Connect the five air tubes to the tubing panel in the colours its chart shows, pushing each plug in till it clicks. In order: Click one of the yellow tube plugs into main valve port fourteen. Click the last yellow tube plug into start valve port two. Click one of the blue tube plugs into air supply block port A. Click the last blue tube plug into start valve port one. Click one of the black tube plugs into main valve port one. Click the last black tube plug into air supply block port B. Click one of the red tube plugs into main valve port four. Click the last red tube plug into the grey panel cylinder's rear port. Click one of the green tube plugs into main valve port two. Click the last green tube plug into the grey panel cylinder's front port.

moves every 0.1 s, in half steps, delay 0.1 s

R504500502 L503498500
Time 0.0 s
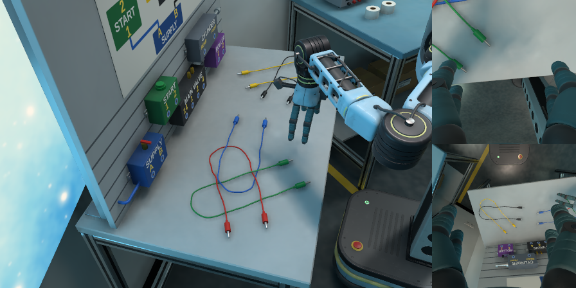C543 R607578523500600500458500409112t519434631i519566631m481566631r481434631e660561563 L548678451499600500542500591112t519566631i519434631m481434631r481566631e580633382

R504494502 L503494500
R504482502e500482500 L503480500e498484501
R503464500e500464500 L503462500e498466501
R503446500e497450500 L503446500e498450501
R504436502e499444493 L504436502e497446502
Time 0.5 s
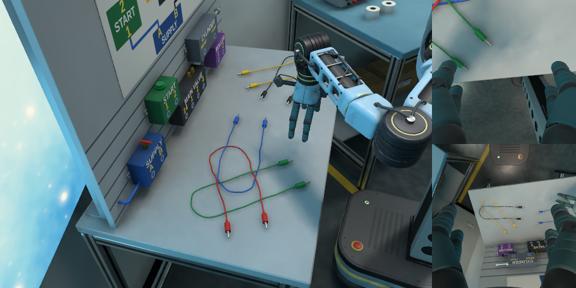C543 R607575523501600500458500409112t519434631i519566631m481566631r481434631e660558563 L548675451500600500542500591112t519566631i519434631m481434631r481566631e580631382

R504438502e498446494 L504438502e497446502
R504444502e500446497 L501442502e498448501
R504448502e498448501 L501446502e498448501
R504454502e498450507 L501452502e500448500
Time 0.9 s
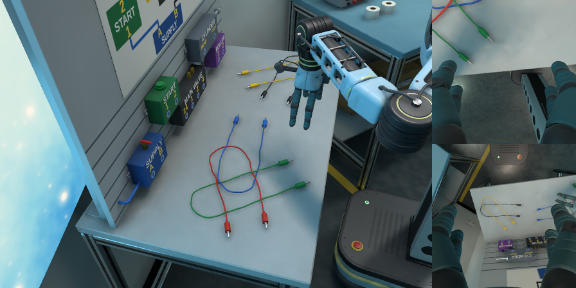C543 R607564523500600500458500409112t519434631i519566631m481566631r481434631e660549562 L548664451500600500542500591112t519566631i519434631m481434631r481566631e579621382

R504466502e499456508 L504466502e502456499
hold
hold
L503498500
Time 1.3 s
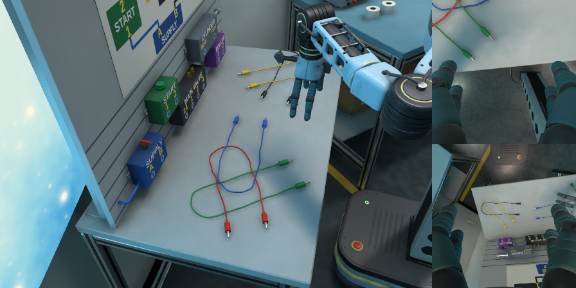C543 R607558524501600500458500409112t519434631i519566631m481566631r481434631e660541563 L548658452500600500542500591112t519566631i519434631m481434631r481566631e580613382

hold
hold
hold
B502501499
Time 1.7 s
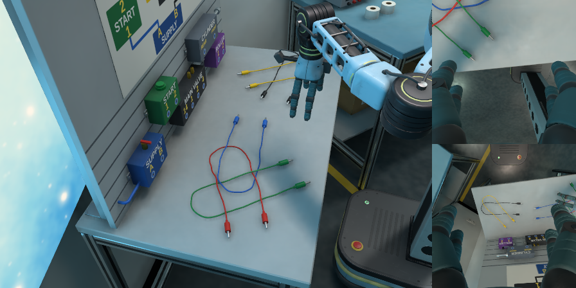C543 R607558523501600500458500409112t519434631i519566631m481566631r481434631e660541563 L548658451500600500542500591112t519566631i519434631m481434631r481566631e580613382

B511502495
B523504489
B535507483
B543509479
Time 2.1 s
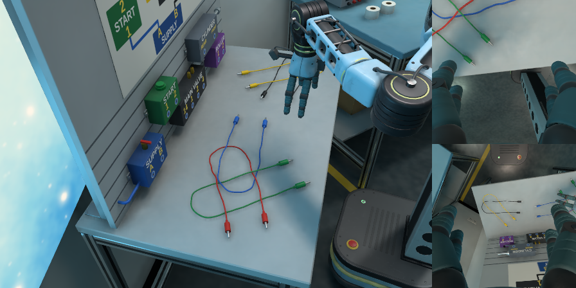C543 R604558526500600500456500410112t519434631i519566631m481566631r481434631e657541564 L543657455499600500544500590112t519566631i519434631m481434631r481566631e574613385

R486502505 B549510477
B550509477
B548509477
B542508480
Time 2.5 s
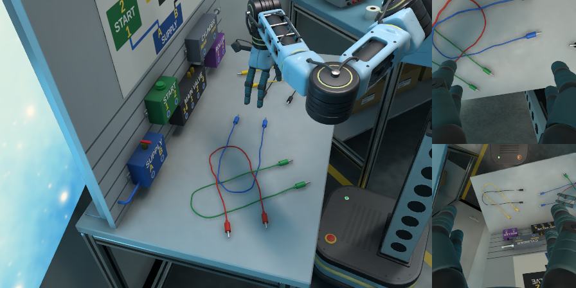C543 R583558536501600500450500413112t519434631i519566631m481566631r481434631e643541570 L519658469500600500550500587112t519566631i519434631m481434631r481566631e548613396

B533506484
B521504490
hold
hold
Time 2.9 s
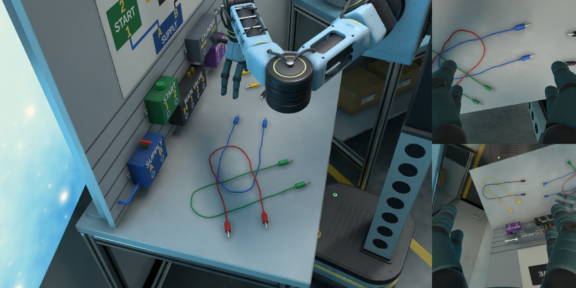C543 R574558543501600500447500415112t519434631i519566631m481566631r481434631e633541574 L506658479500600500553500585112t519566631i519434631m481434631r481566631e530613405

hold
hold
hold
hold
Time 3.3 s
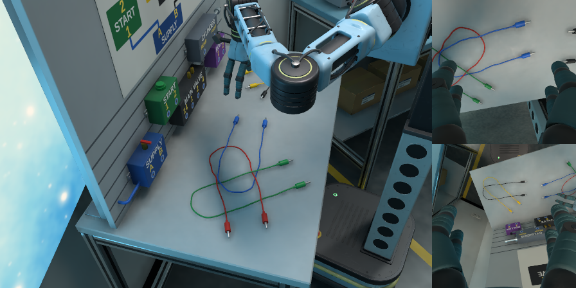C543 R576558541500600500447500415112t519434631i519566631m481566631r481434631e633541574 L508658478499600500553500585112t519566631i519434631m481434631r481566631e530613405

hold
hold
hold
hold
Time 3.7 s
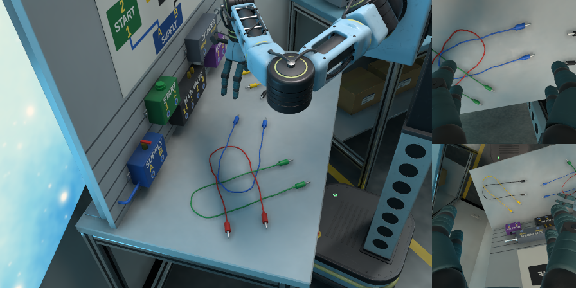C543 R575558542501600500447500415112t519434631i519566631m481566631r481434631e633541574 L507658478500600500553500585112t519566631i519434631m481434631r481566631e529613405

hold
hold
hold
hold
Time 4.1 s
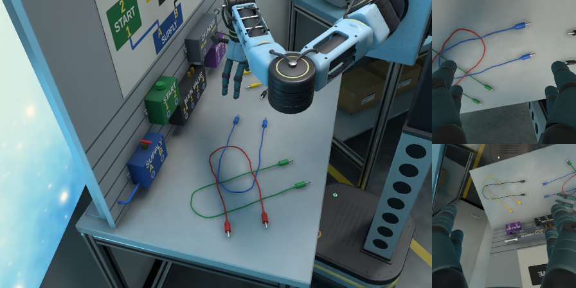C543 R575558542501600500447500415112t519434631i519566631m481566631r481434631e633541574 L507658478500600500553500585112t519566631i519434631m481434631r481566631e529613406

hold
hold
hold
hold
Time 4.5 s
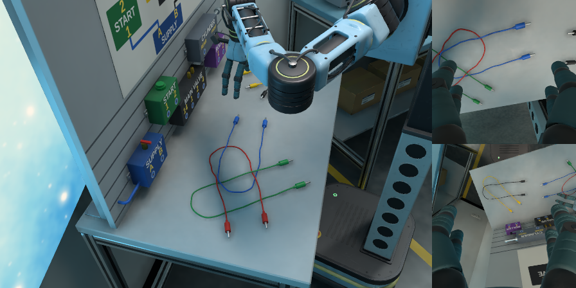C543 R575558542500600500447500415112t519434631i519566631m481566631r481434631e633541574 L507658478500600500553500585112t519566631i519434631m481434631r481566631e529613405

hold
hold
hold
L506498508t500494500i500506500m500506500r500494500
L509500521t500488500i500512500m500512500r500488500
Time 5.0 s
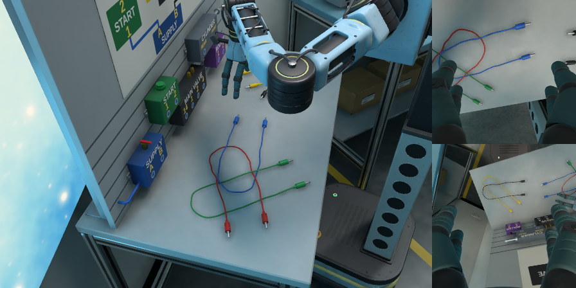C543 R575558542501600500447500415112t519434631i519566631m481566631r481434631e633541574 L507658478500600500553500585112t519566631i519434631m481434631r481566631e529613405

L512508539499506498500t500488500i500512500m500512500r500488500
L517518555499514498500t500489500i500511500m500511500r500489500
L523532571497538500500t500489500i500511500m500511500r500489500
L526542586497562500500t500489495i500511497m500511497r500489497
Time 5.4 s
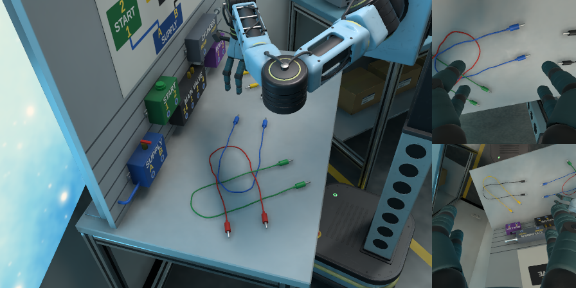C543 R575558542500600500447500415112t519434631i519566631m481566631r481434631e633541574 L509659483500600500556500583091t519553631i519446631m481446631r481554631e526617411

L529550596496588501500t500489490i500511493m500511493r500489493
L530554603496604501500t500484483i500513486m500513486r500487486
L531556605497612502500t500485484i500516483m500516483r500484483
L532558607498616501500t500489488i500513485m500513485r500487485e481530603
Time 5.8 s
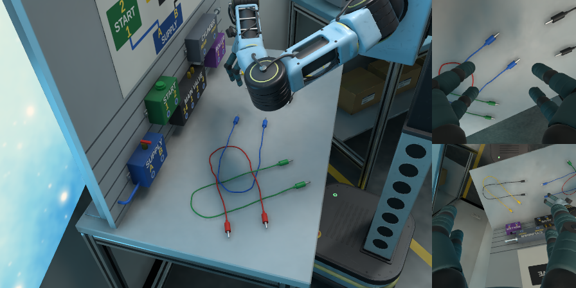C543 R575558542501600500447500415112t519434631i519566631m481566631r481434631e633541574 L513668499500600497587502549061t519537622i519460626m481460626r481540626e520627427

L534558605498616501500t500491493i500510489m500510489r500490489
L533558604499616498500t500493497i500509494m500509494r500491494
L531560602500616500500t500497499i500507497m500507497r500493497
L529560602500616500500t500497500i500503499m500503499r500497499
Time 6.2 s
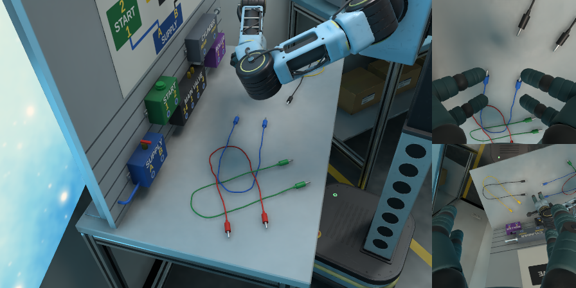C543 R575558542501600500447500415112t519434631i519566631m481566631r481434631e633541574 L518678518497600495598502482033t519523610i519474611m481474611r481526611e517632445

L528562598500616500500t500499499i500501499m500501499r500499499
L527562590500614500500i500501499m500501499r500499499
L522560574502600499500e513502569
L517554558502582499500
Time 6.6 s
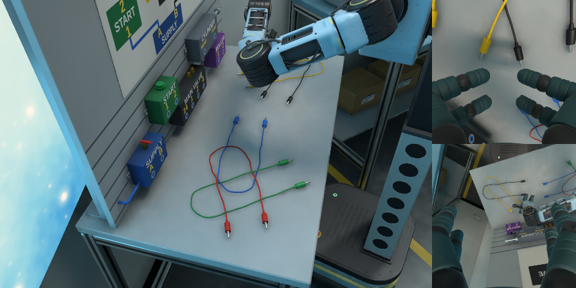C543 R575558542500600500447500415112t519434631i519566631m481566631r481434631e633541574 L523689535495600496563500423027t519521609i519478609m481478609r481522609e519634461

L510544535502554499500i500501500m500501500r500499500
L505534519502528499500
L503520508502510499500
hold
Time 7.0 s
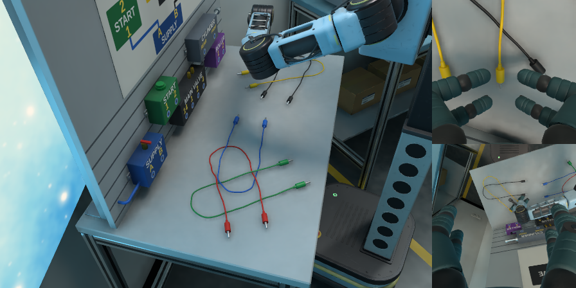C543 R575558542500600500447500415112t519434631i519566631m481566631r481434631e633541574 L525698544494600498529500404026t519521609i519479609m481479609r481521609e521635469

hold
L502500499
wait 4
L503498498
hold
hold
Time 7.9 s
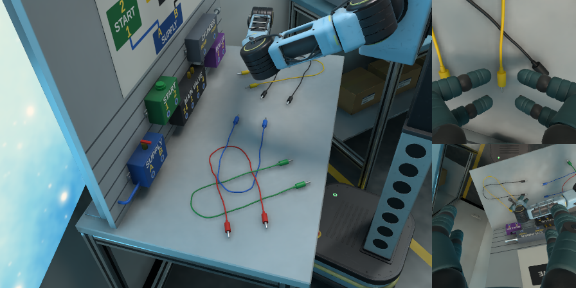C543 R575558542500600500447500415112t519434631i519566631m481566631r481434631e633541574 L525699544495600498528500404026t519521609i519479609m481479609r481521609e521636469

hold
L504510502
L505520506500498500500
L506534508500496500500
L505542506
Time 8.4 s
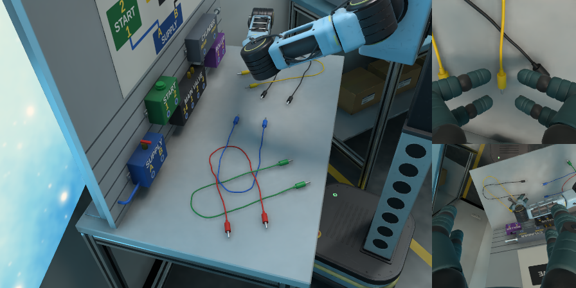C543 R575558542500600500447500415112t519434631i519566631m481566631r481434631e633541574 L525700544495600498529500404026t519521609i519479609m481479609r481521609e521636470

L504544505501498502500
L504540502
L502530499
L502522499
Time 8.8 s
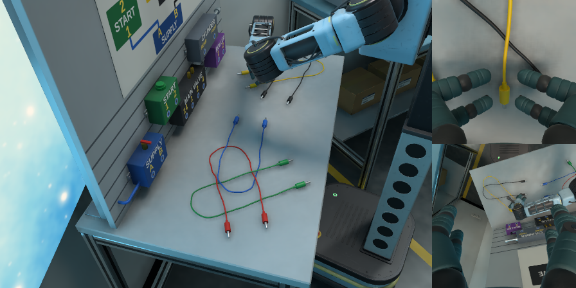C543 R575558542500600500447500415112t519434631i519566631m481566631r481434631e633541574 L526708546495600498530500405026t519521609i519479609m481479609r481521609e524639471

hold
hold
hold
hold
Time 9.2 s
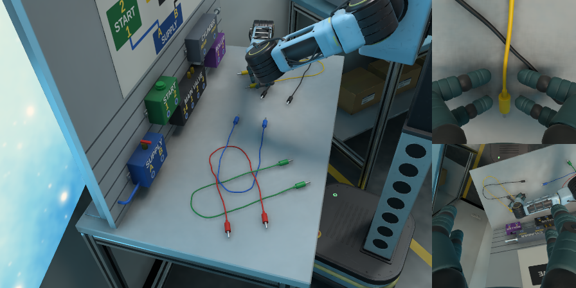C543 R575558542500600500447500415112t519434631i519566631m481566631r481434631e633541574 L526711546495600498530500405026t519521609i519479609m481479609r481521609e524640472

L502502499
L502506499
L502508499
L502510499
L502510499
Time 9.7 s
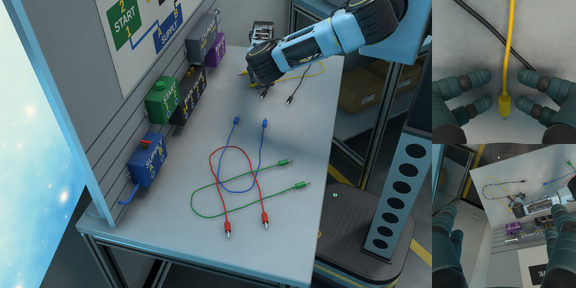C543 R575558542500600500447500415112t519434631i519566631m481566631r481434631e633541574 L526712546495600499530500405025t519521609i519479608m481479609r481521609e525641472

L502498499t500500501
hold
Li500499502
Lt500500501i500500501
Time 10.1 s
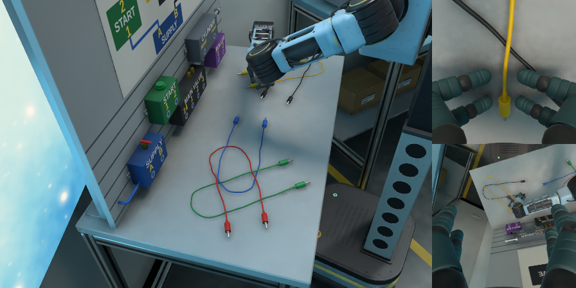C543 R575558542500600500447500415112t519434631i519566631m481566631r481434631e633541574 L526712546495600499530500405025t519521609i519479609m481479609r481521609e525641472

hold
hold
L500502497500498500500t500495500i500505500m500505500r500495500
L502504496
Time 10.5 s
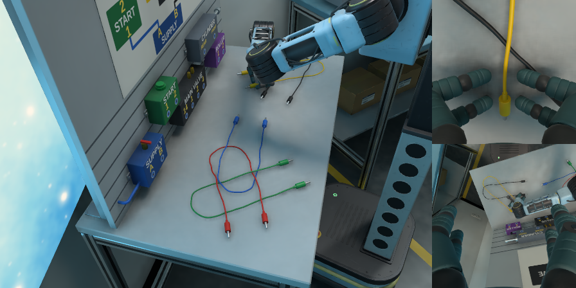C543 R575558542500600500447500415112t519434631i519566631m481566631r481434631e633541574 L526712546495600498530500405025t519520609i519479609m481479609r481521609e525641472

L502506496t500495500i500505500m500505500
L502508499500498500500t500495500i500505500m500505500r500495500
L502508499t500495500i500504500m500505500r500495500
L502508499t500496501i500504501
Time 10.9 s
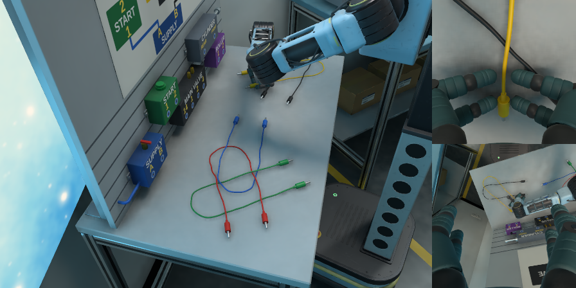C543 R575558542500600500447500415112t519434631i519566631m481566631r481434631e633541574 L526712545495600499531500405012t519514608i519486608m481485609r481515609e525641471

L502508499t500496501i500504501m500499500r500501500
L502510499t500496501i500504501m500499500r500501500
Lt500496501i500504501
Lt500497501
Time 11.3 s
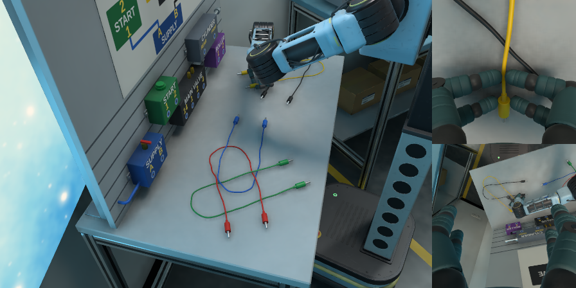C543 R575558542500600500447500415112t519434631i519566631m481566631r481434631e633541574 L526712545495600499532500405001t519508607i519491607m481486609r481515609e525641472

Lt500496501i500503501
Lt500498499i500504498m500506497r500494497
Lt500491493i500515488m500517487r500483487
Lt500486486i500522477m500524476r500476476
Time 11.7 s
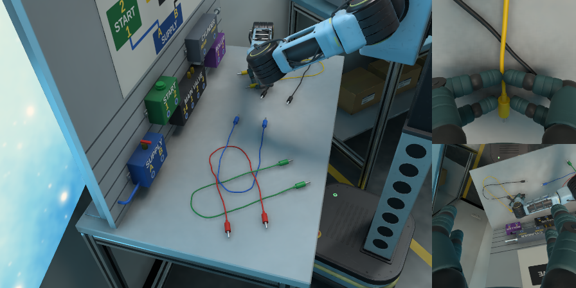C543 R575558542500600500447500415112t519434631i519566631m481566631r481434631e633541574 L526712545496600499532500405000t519506608i519491607m481487608r481513608e525641472

Lt500485485i500523475m500524474r500476474
Li500521477
L500502497t500487488i500520479m500523476
L499490496
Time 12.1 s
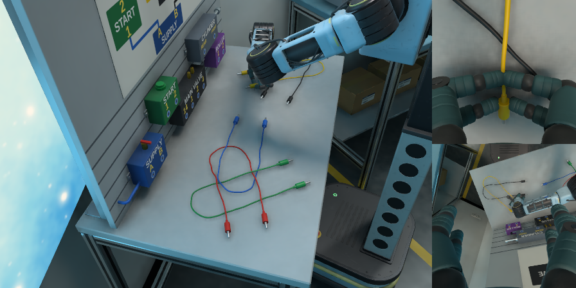C543 R575558542500600500447500415112t519434631i519566631m481566631r481434631e633541574 L526713545495600498532500405000t519504605i519495605m481489607r481512607e525641472

L494474492r500477476
L480454480500504500500i500520478
L463442463500508500500t500486487
L442442436500516500500
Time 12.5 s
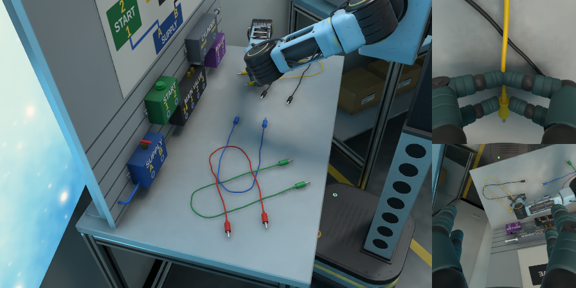C543 R575558542500600500447500415112t519434631i519566631m481566631r481434631e633541574 L524708544495600498531500405000t519504606i519495605m481489607r481512607e524640470

L424450415500524500500
L416462398500530500500
L416472388500532500500e477460396
L421478382499534498500
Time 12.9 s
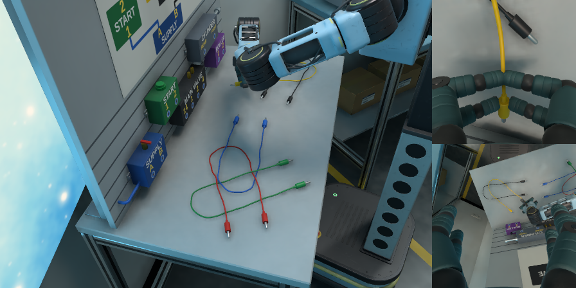C543 R575558542500600500447500415112t519434631i519566631m481566631r481434631e633541574 L511700529494600500516501401000t519504606i519495605m481489607r481512607e518635456

L429482376497534500500
L439484370498534501500
L448486365498534501500
L454488363500534500500
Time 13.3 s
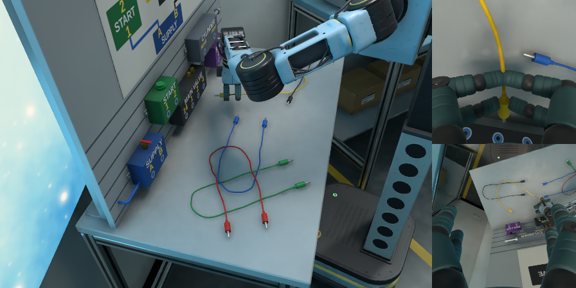C543 R575558542500600500447500415112t519434631i519566631m481566631r481434631e633541574 L498697507494600501496501400000t519504606i519495605m481489607r481512607e517628436

L455492368499534498500
L453496384499530498500
L450504410497526500500
L454510447498518501500
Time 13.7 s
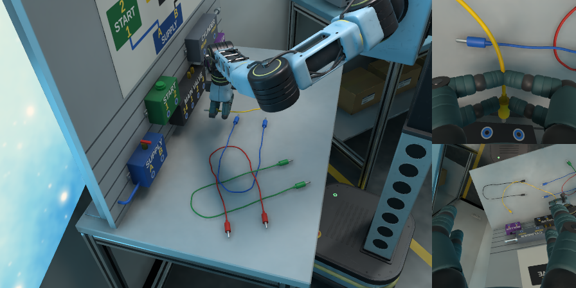C543 R575558541500600500447500415112t519434631i519566631m481566631r481434631e633541574 L490696485495600502476501403000t519504606i519495605m481489607r481512607e522621417

L462510477
L476506496
L490502500
hold
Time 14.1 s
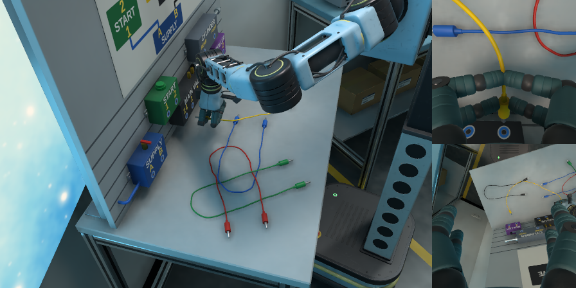C543 R575558542501600500447500415112t519434631i519566631m481566631r481434631e633541574 L483697480495600502470500405000t519504606i519495605m481489607r481512607e523620415

hold
hold
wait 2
L502498503
hold
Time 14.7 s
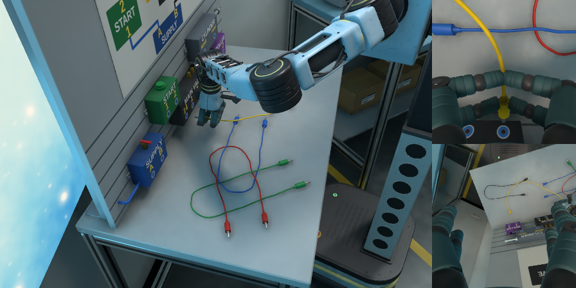C543 R575558542501600500447500415112t519434631i519566631m481566631r481434631e633541574 L483697480495600502470500404000t519504606i519495605m481489607r481512607e523621416

hold
hold
L491498505501502502500
L479500509502502506500
L475500510
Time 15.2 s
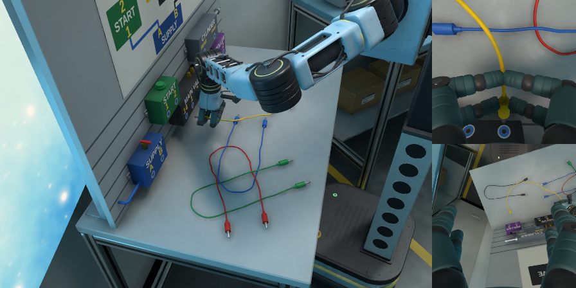C543 R575558542501600500447500415112t519434631i519566631m481566631r481434631e633541574 L483697480494600502470500405000t519504606i519495605m481489607r481512607e523621416

L478500507
L482498506
L485498507
L485498507
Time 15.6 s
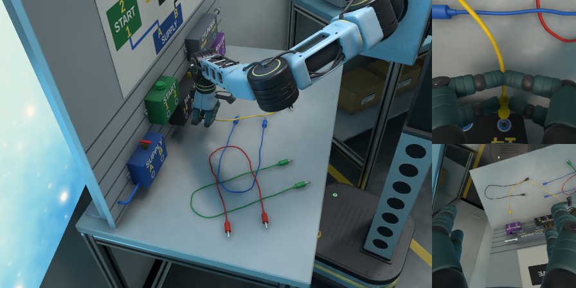C543 R575558542501600500447500415112t519434631i519566631m481566631r481434631e633541574 L478698482492600503470500405000t519504606i519495605m481489607r481512607e522622418

L486498505
hold
L497498502
hold
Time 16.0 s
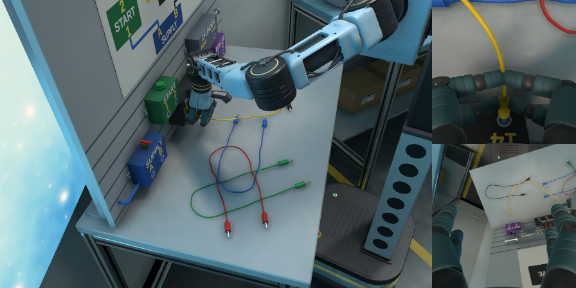C543 R575558542500600500447500415112t519434631i519566631m481566631r481434631e633541574 L475698482492600503470500405000t519504606i519495605m481489607r481512607e521622420

hold
hold
L494498505
L486498505e491496515
L481498508
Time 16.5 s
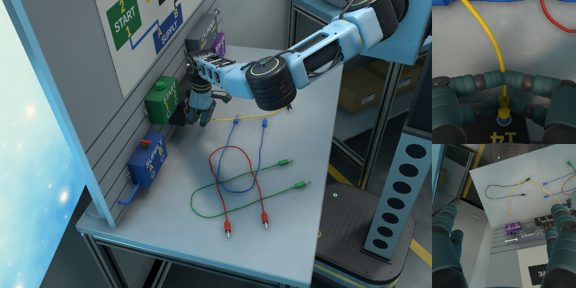C543 R575558542500600500447500415112t519434631i519566631m481566631r481434631e633541574 L475698482492600503470500405000t519504606i519495605m481489607r481512607e521622420

L477498510
L479498509
L477498510
L475498510
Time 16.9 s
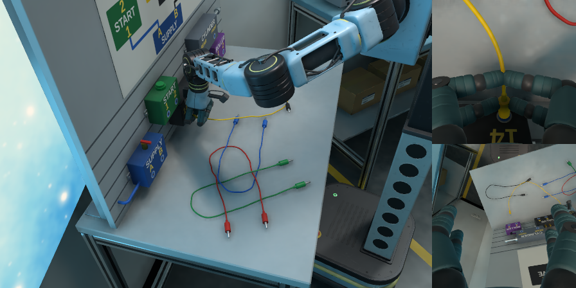C543 R576558541500600500447500415112t519434631i519566631m481566631r481434631e633541574 L473698483492600502470500405000t519504606i519495605m481489607r481512607e520622423

L477500510
hold
hold
hold
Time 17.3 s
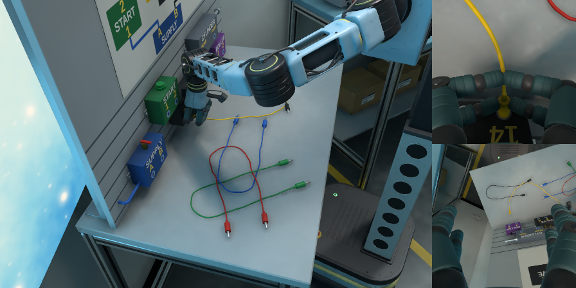C543 R577558541500600500447500415112t519434631i519566631m481566631r481434631e633541574 L472697483492600503470500405000t519504606i519495605m481489607r481512607e519622424

hold
L491500505
L501500502
L507500499
L512500499
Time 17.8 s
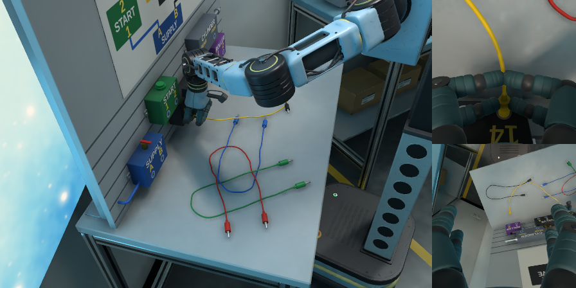C543 R576558541500600500447500415112t519434631i519566631m481566631r481434631e633541574 L472697483491600503470500405000t519504606i519495605m481489607r481512607e520622423

hold
hold
hold
hold
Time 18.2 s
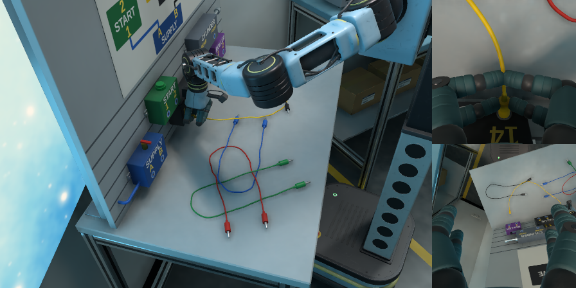C543 R574558542501600500447500415112t519434631i519566631m481566631r481434631e633541574 L472698483492600503470500405000t519504606i519495605m481489607r481512607e520622422

hold
L508500501i500520479m500522477
L506500501t500493493i500514487m500517485r500482484
L506498501t500505500i500498498m500503496r500496496
L508494501t500515503i500486503m500492502r500507502
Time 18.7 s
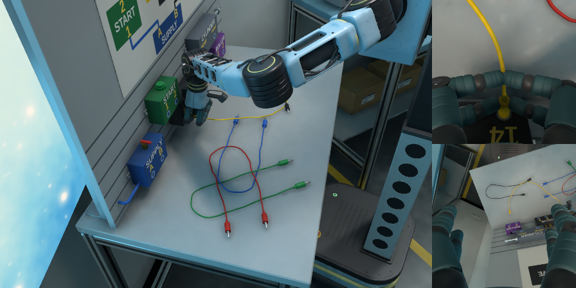C543 R575558542501600500447500415112t519434631i519566631m481566631r481434631e633541574 L472698483492600503470500405000t519504606i519495606m481489607r481512607e520622422

L520484497t500516504i500483504m500490503r500509502
L538470493t500515504i500483504m500490503r500509502
L565454492t500506501i500492501m500494501
L588442500499502498500t500501500i500498500m500498500r500502500
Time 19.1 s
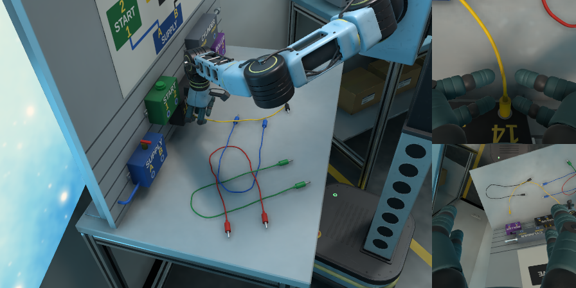C543 R575558542501600500447500415112t519434631i519566631m481566631r481434631e633541574 L475695483492600503470500405023t519520609i519481609m481481609r481519609e521621420

L610438524499504498500
L622442552499506498500r500499500
L619460587499508498500t500499500i500501500
L608480613499508496500e465524573
